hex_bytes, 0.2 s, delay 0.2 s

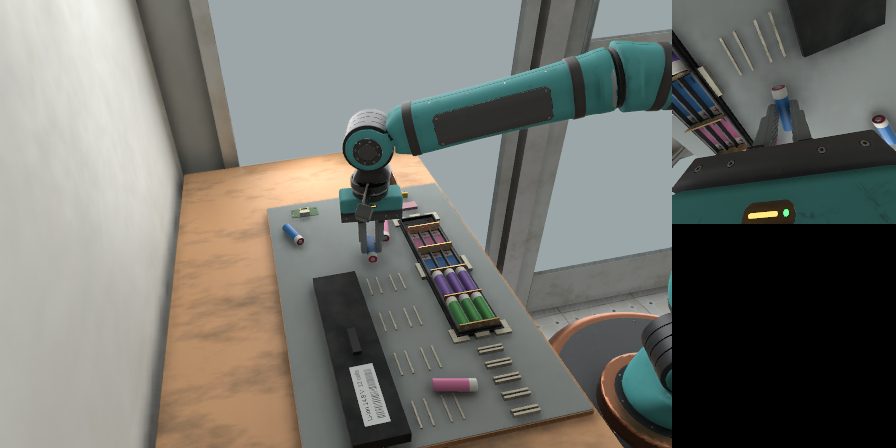R 33 603 763, 0 100 -1, -100 0 -5, 18. Camera 648, -3 58 81, 100 6 0

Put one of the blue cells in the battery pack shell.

8377687DE8007EC4A6DDF
